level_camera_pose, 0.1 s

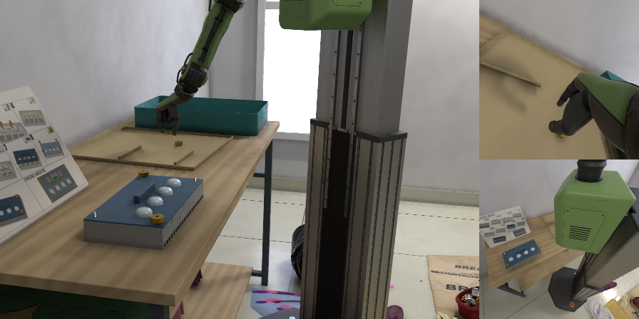R -236 394 1661, 0 100 0, -84 0 54, 20, tips 15 22 124, 15 71 125, 7 44 74, -10 40 66. Base. Camera 461, 0 28 96, 100 -2 0
R441599665500600500416500554020t500500500i500500500m500500500r500500500 B500500500

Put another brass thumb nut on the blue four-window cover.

R441598665500600500416500554020 B500500464
